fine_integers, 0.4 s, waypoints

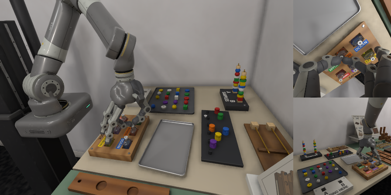R 435 -66 60, -3 -2 -100, -78 -63 3, 0, tips 0 -14 158, 30 100 173, 0 9 160, -30 100 174. Base. Camera 606 -521 391, -20 88 -43, 98 17 -11
43463,-6608,5992,28133,-13401,-249,38,0,-1421,15754,3034,10048,17342,0,947,15969,-3035,10011,17372,0,0,0

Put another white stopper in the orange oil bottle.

43463,-6598,5974,28133,-13403,-249,706,0,-1815,15758,3034,10009,17361,0,1366,15994,-3034,10051,17366,14,1,-5
